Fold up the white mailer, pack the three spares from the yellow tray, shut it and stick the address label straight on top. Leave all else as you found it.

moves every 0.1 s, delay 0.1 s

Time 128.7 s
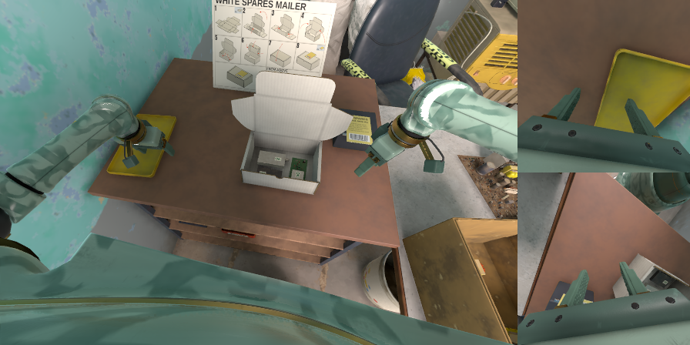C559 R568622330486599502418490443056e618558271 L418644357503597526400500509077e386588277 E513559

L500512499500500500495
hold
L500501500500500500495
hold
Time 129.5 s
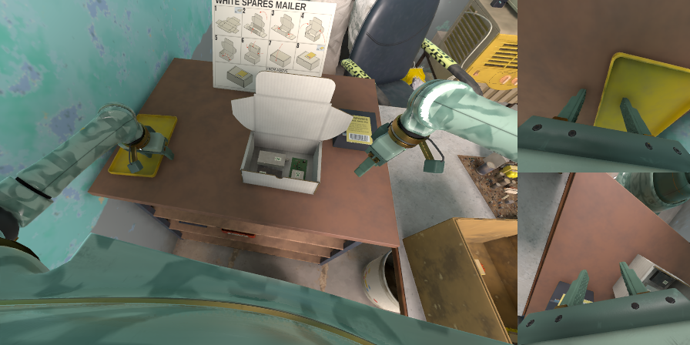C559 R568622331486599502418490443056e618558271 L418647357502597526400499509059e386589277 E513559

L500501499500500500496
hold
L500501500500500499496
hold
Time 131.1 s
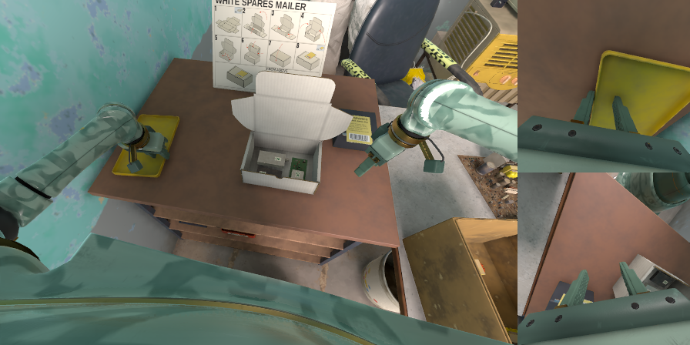C559 R568622331486599502418490443056e618558271 L418647357502597526400499509030e386589277 E513559

L500501499500500500496
hold
L500501499500500500496
hold
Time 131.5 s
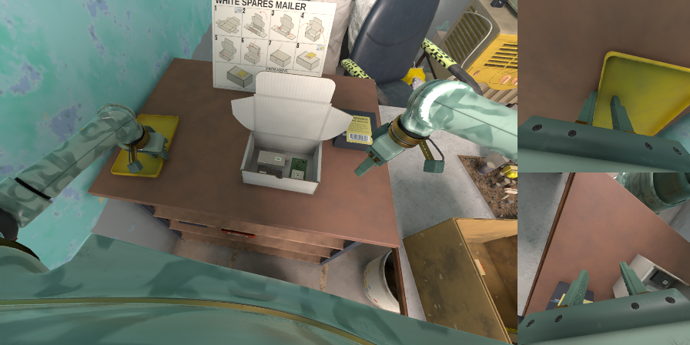C559 R568622331486599502418490443056e618558271 L418647357502596526400499509024e386589277 E513559

L500501500499500499496
hold
L500501500500500500496
hold
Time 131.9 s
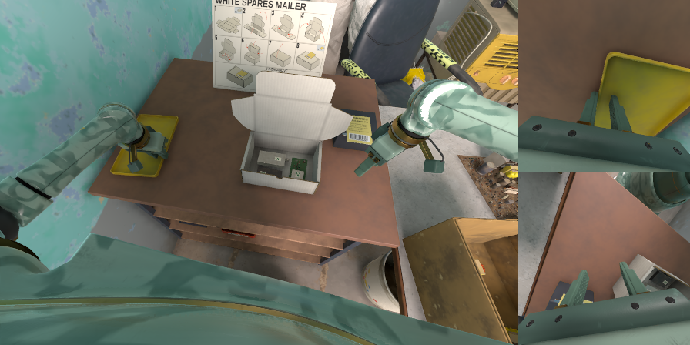C559 R568622331486599502418490443056e618558271 L418647357502597526400499509019e386589277 E513559

L499501499500500499496
hold
L500501499500500500496
L500501500
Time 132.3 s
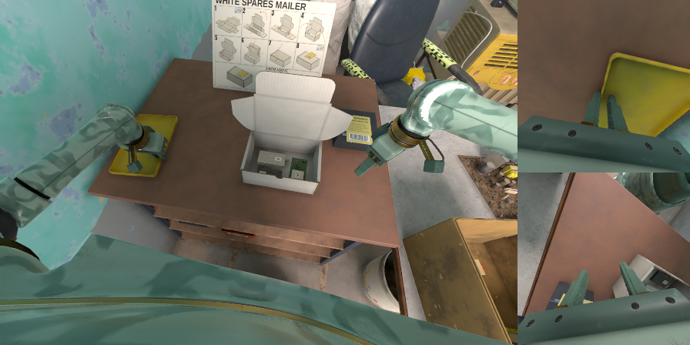C559 R568622331486599502418490443056e618558271 L418647357502596526400500509012e386589277 E513559

L500501500500500500497
hold
L500501500500500500497
hold
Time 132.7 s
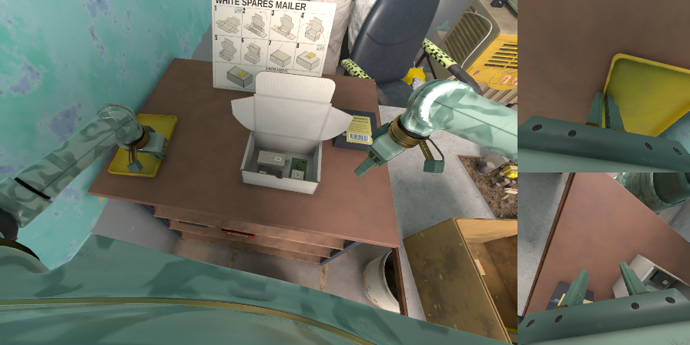C559 R568622331486599502418490443056e618558271 L418647357502596526400500509002e386589277 E513559

hold
L506501502500496500500
L515501505501491500500
L519501507502488500500
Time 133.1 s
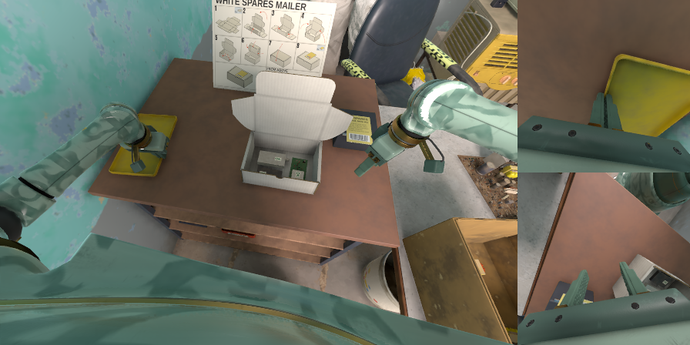C559 R568622331486599502418490443056e618558271 L421647358500596526400499503003e389590278 E513559

L520501507502487500500
L514501505502491500500
hold
hold
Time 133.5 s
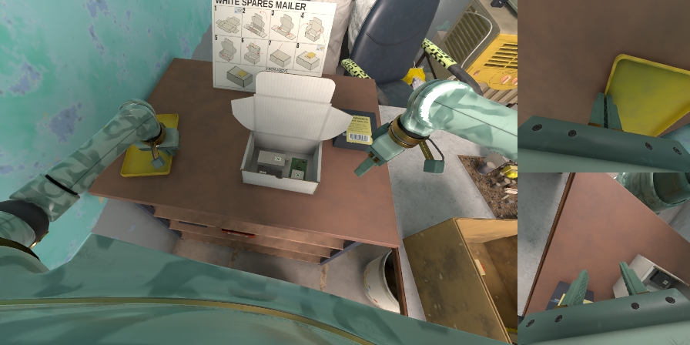C559 R568622331486599502418490443056e618558271 L426646360497596527400499490003e394594281 E513559

R500500500500500500496 L500501500502500500528
R500500500
hold
hold
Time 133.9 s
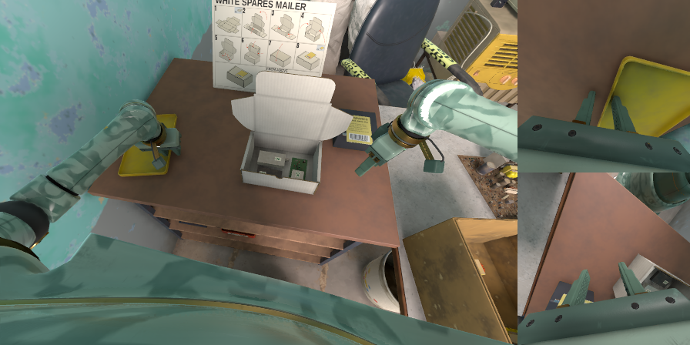C559 R568622331486599502418490443052e618558271 L427647360497596528400499491031e394594281 E513559

L500500500
R499497501501499501500 L500490500
R499494502502497501497 L501476500500502499500
R499489504503493502500 L509466501498512498500
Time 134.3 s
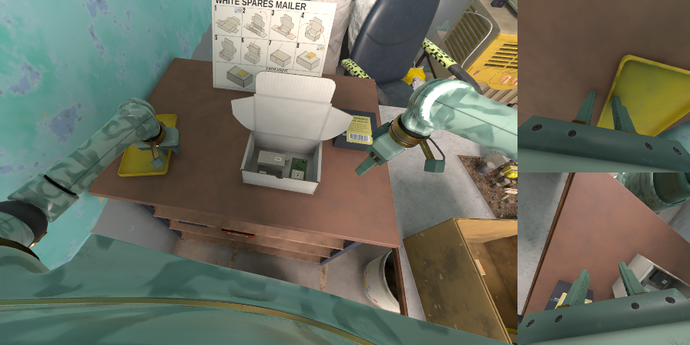C559 R568621331485599503420490441049e618558271 L427642360497596529400500492031e392592281 E513559

R497485506504489504500 L518464501496524498500
R497481508505487505500 L524467502496531497500e501489518
R497479509506486506500 L526472501495534496500e506492519
R497478509506485506500 L526475501495535496500
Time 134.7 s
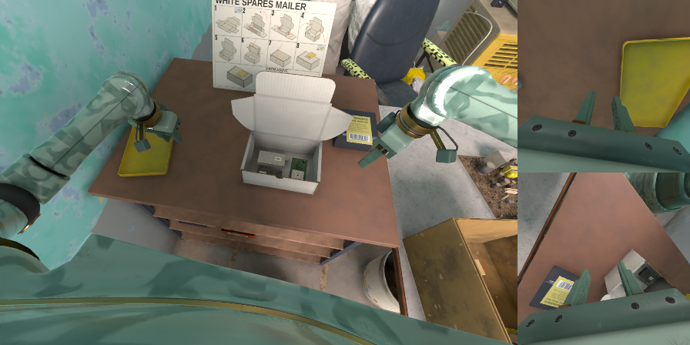C559 R566613334477597506433489427049e619557270 L436628360512597521406505533031e392587288 E513559

R496478508506485506500 L526475501495535497500
R496478508506485506500 L526475500495534497500
R496479509506485506500 L526475500496534496500
R496481511506485506500 L527473499499534495500e517492522
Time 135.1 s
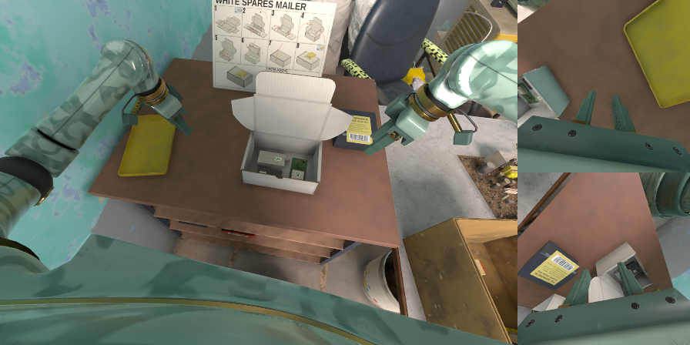C559 R565604338467594508453491412049e619555271 L448617361523597504436512576031e397582299 E513559

R497484514506486506500 L529471498501533493500e518494520
R498490520506487506500 L531469497504533492500e517494518
R499497525507488506500 L533469497507532490500
R500502525507490505500 L534476508508530488500
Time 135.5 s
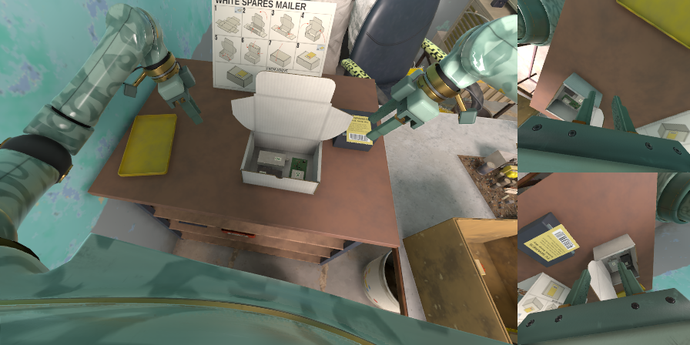C559 R564599347456590509473496404049e616556275 L461604360534594495483511598031e405580307 E513559

R500505522506492504500 L532486521509528486500
R500505516504495503500 L525496528508521488500
R500503510502497502500 L515504528506513491500e534504510
R500501504 L507504518503506495500
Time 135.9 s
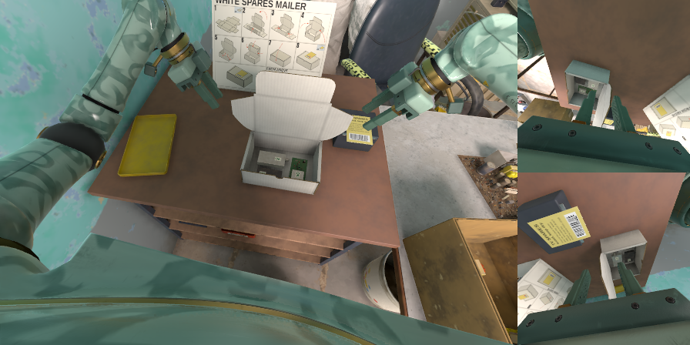C559 R563601354451587509482500402049e611559279 L472601371548587491517501599031e419580314 E513559

R500500501501500500500
hold
L499501500
hold
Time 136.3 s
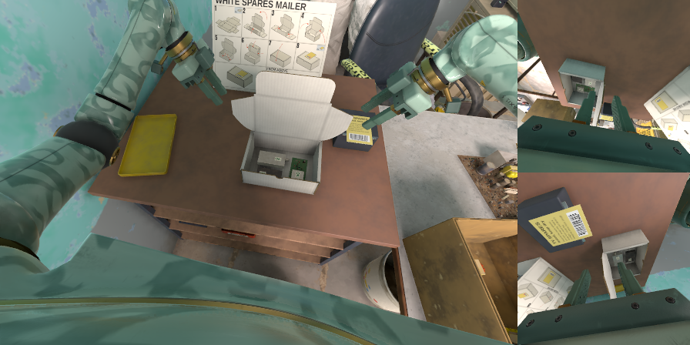C559 R564601355451587510482501402049e610559280 L473602373549587491518499598031e421581314 E513559

R500500500500500500496 L500501500500500500514
R494507502 L507507498
R485516505 L516516496500499500500
R481522507 L521522495
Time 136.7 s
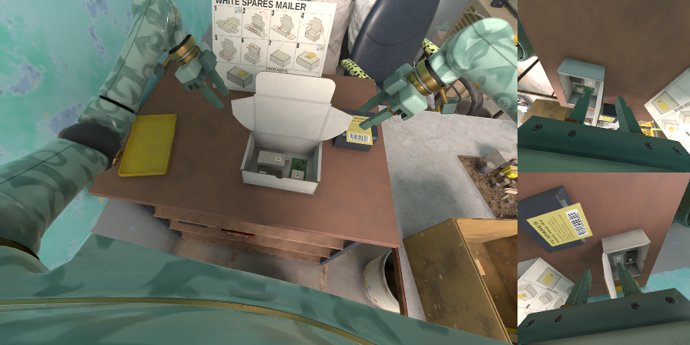C559 R560605356451586510482501402045e608561281 L476605372549587491518500598045e424583314 E513559

R481523507499499500500 L521522495
R487515504 L514514496
R495505501 L505506498
hold
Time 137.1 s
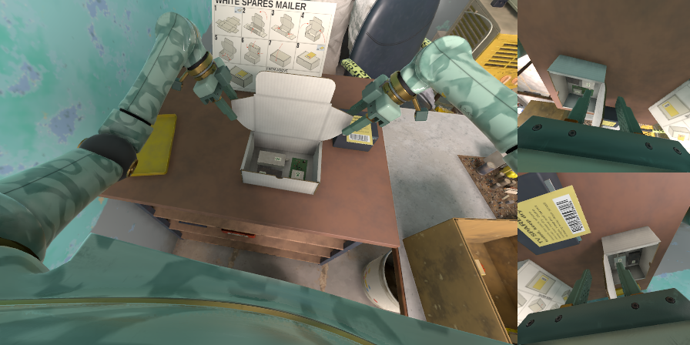C559 R555611358451587508483500401045e603564284 L482612371549587492518500598045e428586312 E513559

hold
L500499500499500500500
hold
R500500499500500500495 L500499499500500500495
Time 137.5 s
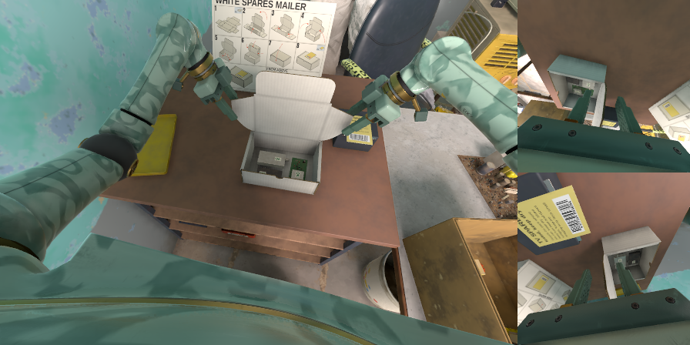C559 R555611358451587508483500401045e603564283 L482612371549587491518501598045e428586312 E513559

hold
hold
R499499500500500500495 L499499500500500500495
hold
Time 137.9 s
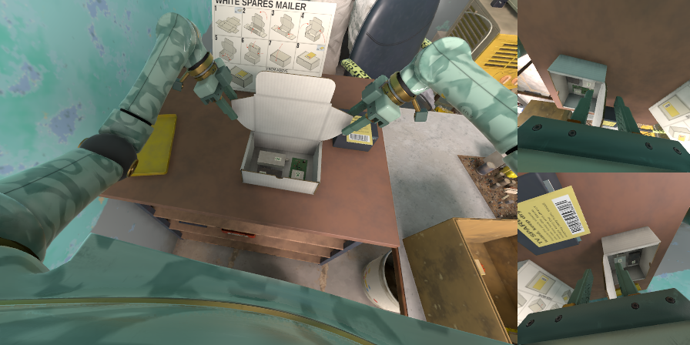C559 R555612358451587508483500401035e603564284 L482612371549587491517500598035e428586312 E513559

R500499500500500500495 L500500500500500500495
hold
R500499499500500500495 L500499499500500500495
L500499499
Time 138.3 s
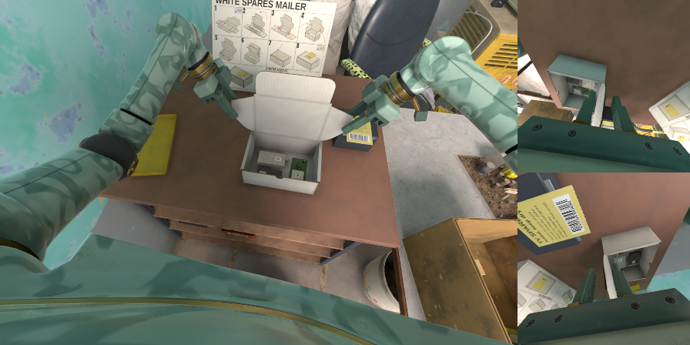C559 R555611358451587508483500401025e603564284 L482612371549587491517500598025e428586312 E513559

R500500499500500500495 L500500499500500500495
hold
R500500500500500500495 L500499500500500500495
hold
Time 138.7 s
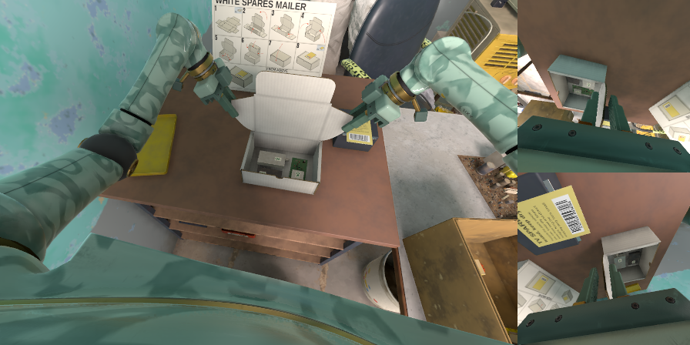C559 R555612358451587508483500401015e603564284 L482612371549587491517501598015e428586312 E513559

R500499499500500500495 L500499499500500500496
R500499499 L500500499
R500499500500500500497 L500500500500500500497
hold
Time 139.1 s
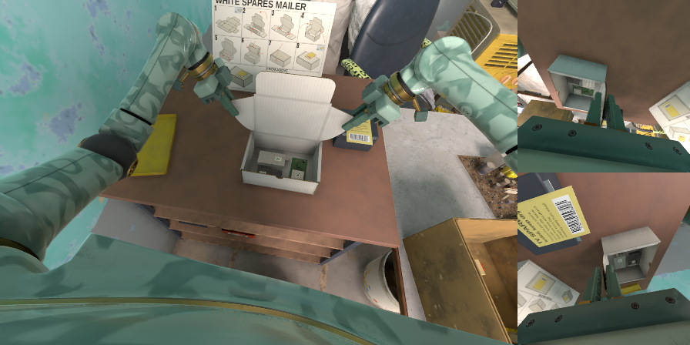C559 R555612358451587508483500401005e603564284 L482612371549587491517501598005e428586312 E513559

R499499500501500500497 L500499500501500500497
L499499499
L500499499500500500500
R500500498500503500500 L500499498500497500500
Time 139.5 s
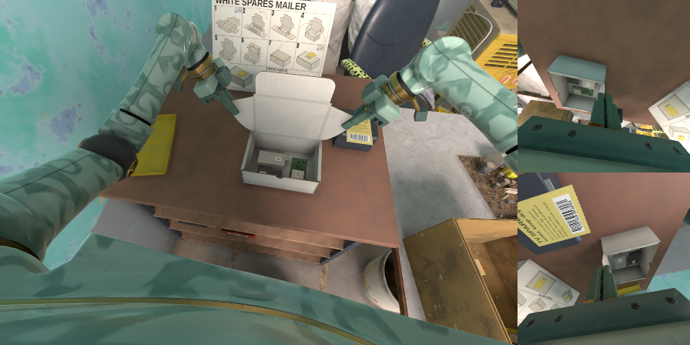C559 R555611358451587509483500401002e603564284 L482612371549587491517500598002e428586312 E513559

R499500495500511500500 L500499495500490500500
R497500491500520499505 L500499490500480500505e490517483
R495500487500532499500 L501499484500468500500e487524474
R491500484500540499500 L504500481500460500500e488526470
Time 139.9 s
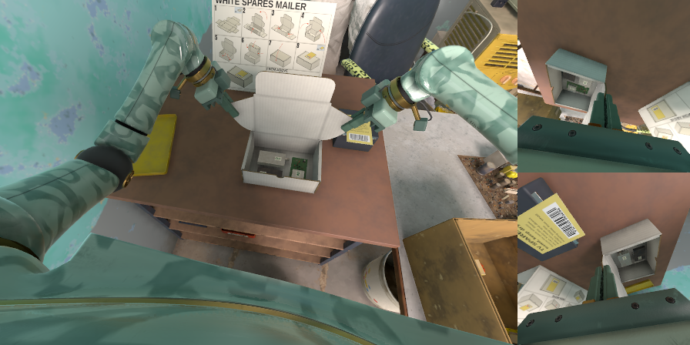C559 R554611355455586524454501411002e611565276 L482612367549587507487500599002e424593304 E513559

R488501483500543499500 L506500480500457500500e494524470
R485501485500543500500 L509500481501457500500e504521473
R483502489501542500500e489515504 L512501484501457499500e515519477
R482502491501543500500e477522513 L514501485501457499500e527519481
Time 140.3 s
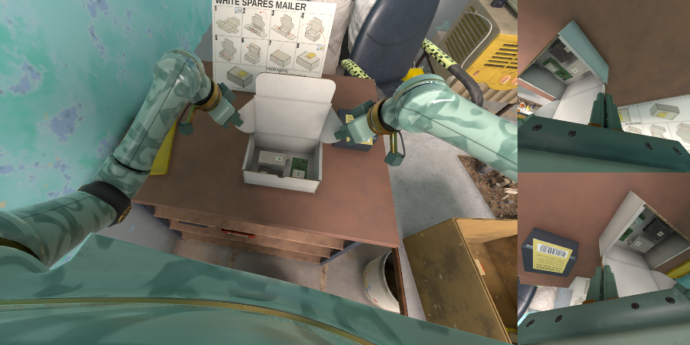C559 R548612348479585548409502458002e613568273 L486612360535586538429498570003e425603293 E513559

R482503495501542501500e469519520 L516501488502458498500e539517483
R482503498502540501500 L516501491502459498500e546513483
R486504498504531500500 L513502493504468497500
R490506497507521500500 L508504493507479496500
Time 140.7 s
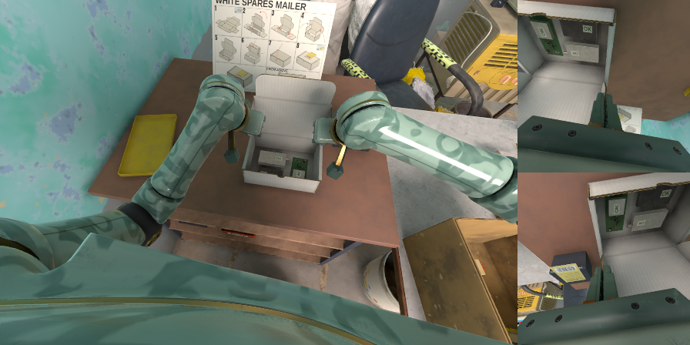C559 R541612346508582556401500515002e599574281 L492613355510582556402499519003e441609285 E513559

R494509494512511498500 L502507491512490496500
R497512491517504496500 L498510489517497496500
R500516489522499494500 L496514489522501496500e449499488
R502518489524497493500 L496516489524503496500e448495489
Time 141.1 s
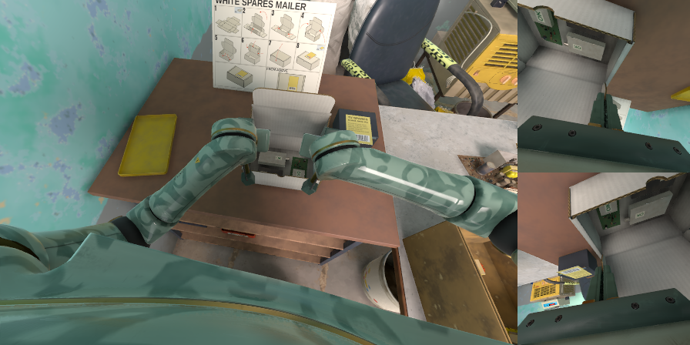C559 R539616343515564575403497522002e598582276 L492617352510564576401502511003e428610279 E513559

R502518490522497492500e503513485 L496517490523504497500e457493489
R503516493520497492500e499511490 L496515492520504498500e470494491
R502511496512499494500 L498510494512503499500e484496494
hold
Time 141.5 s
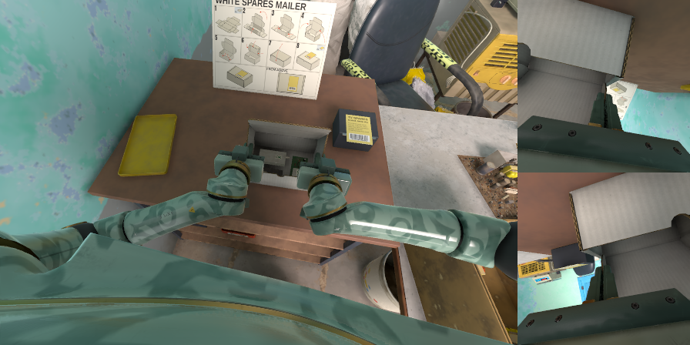C559 R539622339515539591401499516002e599586271 L491623348516539591402499517003e414608275 E513559

hold
L500500499499500499500
hold
R502501501500501499540
R502501501500501499540
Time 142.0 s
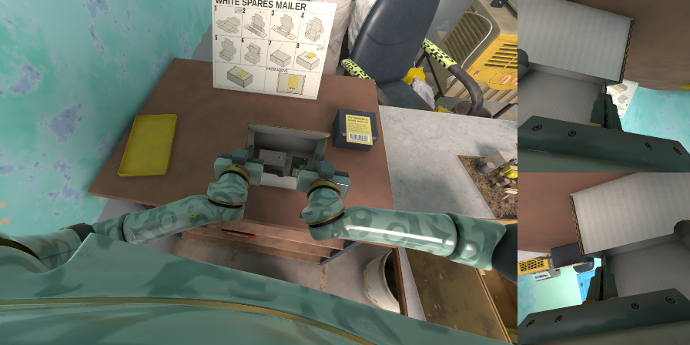C559 R539623339515539591401499517011e599587271 L491623348515539591401499517003e414608275 E513559

R501500501499501499540
R500499500499501499517
R500499500500500499500
hold
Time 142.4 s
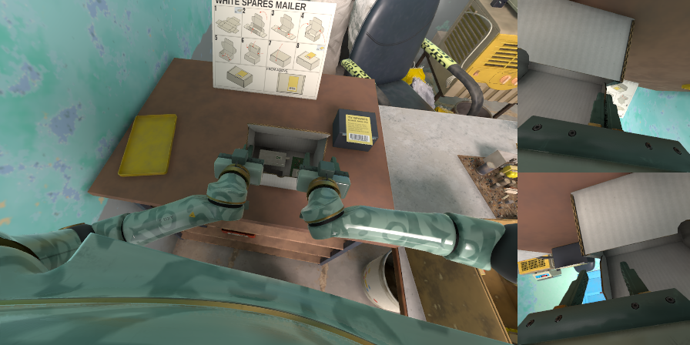C559 R539623340516539591401500517058e599587271 L491623348516539591401499517003e414608275 E513559

R500500499
R499499493
R498497485500499499500
R498495474499498499500
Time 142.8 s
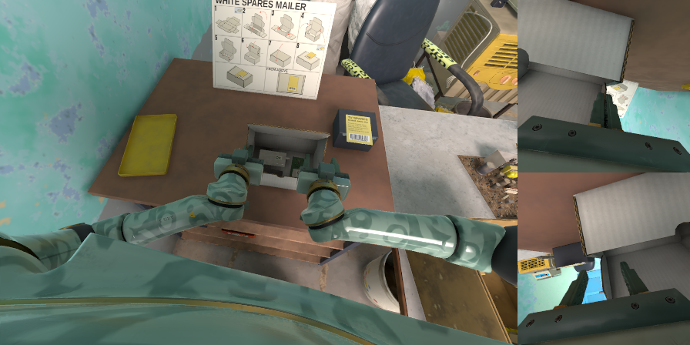C559 R539622336515539591401501516058e599588269 L491623348516539591401499517003e414608275 E513559

R501493465498496498500e512502486
R519488469491489495500e537474488
R540482481482480492500e562436487
R541476496477471490500
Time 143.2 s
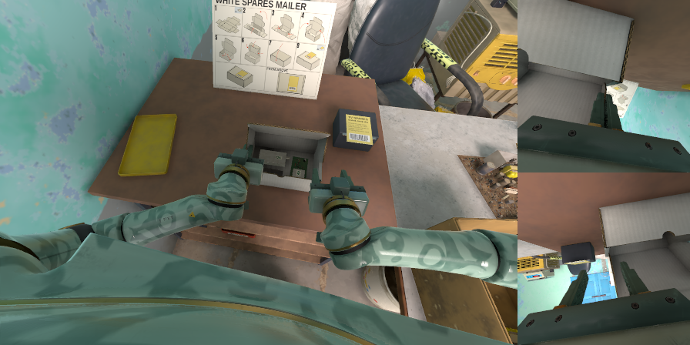C559 R547617324504551586400509499058e615576264 L491623348516539591402499517003e414608275 E513559

R529472509477465490500
R513469520482464492500
R501470526486466494500e507435506
R496471527488468495500e494438518
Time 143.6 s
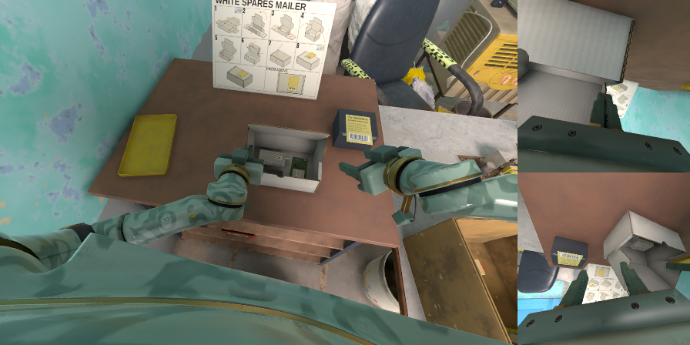C559 R554606331473574562417516446058e628543261 L491623348516539591401499517003e414608275 E513559

R496474525490472496500e487445521
R499476523492476496500e485463519 Le499499500
R500478521492478496500e488488516
R492479520492476496500e485504522
